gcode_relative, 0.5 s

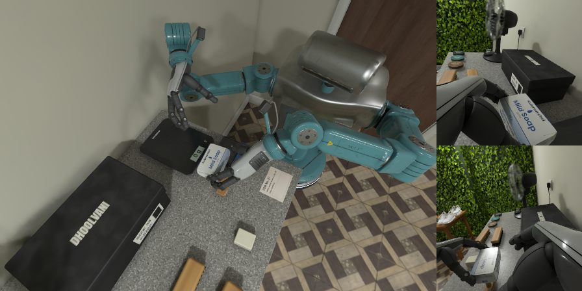R 573 -288 1079, 17 79 -59, 98 -21 0, 96, tips 15 -12 123, 21 106 124, 4 106 125. L 650 -181 1006, -4 -73 -68, -100 1 5, 88, tips 15 4 125, 21 -99 125, 4 -99 125. Camera 888 -46 1512, -47 -28 -84, -48 88 -3

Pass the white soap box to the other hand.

T1 G91 G1 X14.1 Y17.0 Z0.9 A-0.9 B0.2 C1.4 S96.0
T2 G91 G1 X1.0 Y15.5 Z8.1 A0.1 B0.0 C-1.4 S73.4
